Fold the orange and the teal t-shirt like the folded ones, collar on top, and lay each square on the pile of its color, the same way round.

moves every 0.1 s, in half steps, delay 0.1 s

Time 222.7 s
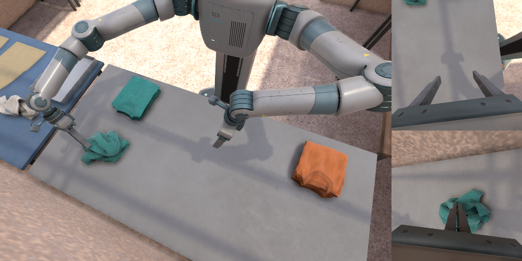C567 R368717327536585462420549534003e383649428 L521696329481598507539501592101e619612326

R518438502498500493500 L527488490504498512500
R519436500498500493500 L525488489504498512500
R521436501498500493500 L525488489504498512500
R523434501497500495500 L527486490504500512500
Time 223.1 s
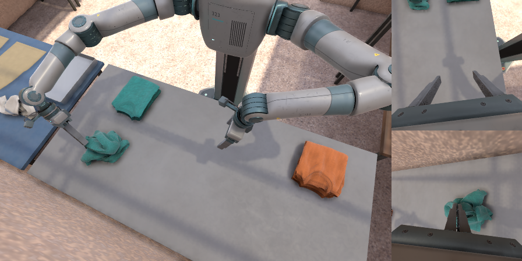C567 R370708327538584461422552534003e382645430 L525694327474596510538501592101e628615328

R522434503496498494500 L527486490504500512500
R522436503496500494500 L525486489502500513500
R523436501496498492500 L524486491502500513500
R525436500498500493500e503476499 L522486491504500512500
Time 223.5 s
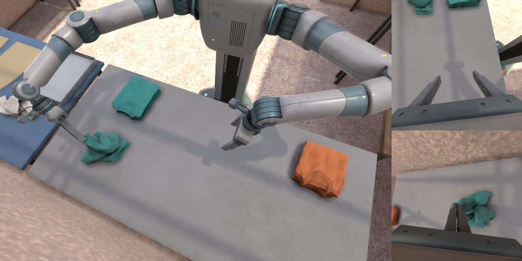C567 R373698327541582460423555533003e382642432 L529692325467594511538502592101e635618330

R527436501499498491500e506474496 L522486491504500512500
R531434502498498493500 L522486491504498512500
R530434504499498491500 L522484491504498512500
R533432503497500491500 L520482492504500512500
